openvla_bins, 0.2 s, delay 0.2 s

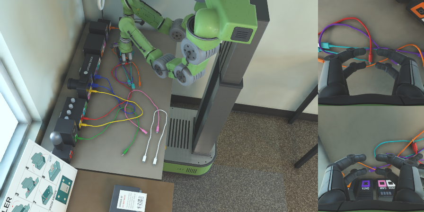R -180 -410 1792, -8 56 82, -11 82 -57, 18, tips 19 -17 131, 18 17 130, -18 17 131, -18 -18 130. L -205 -265 1728, -17 59 79, -39 -78 49, 20, tips 18 18 131, 18 -18 131, -18 -18 130, -18 18 131. Base. Camera 1337, 8 -56 -82

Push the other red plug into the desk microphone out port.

128 128 128 128 128 128 37 128 128 128 128 128 128 128 128 128 128 128 128 128 135 137 128 128 128 41 128 128 128 128 128 128 128 128 128 128 128 128 128 128 128
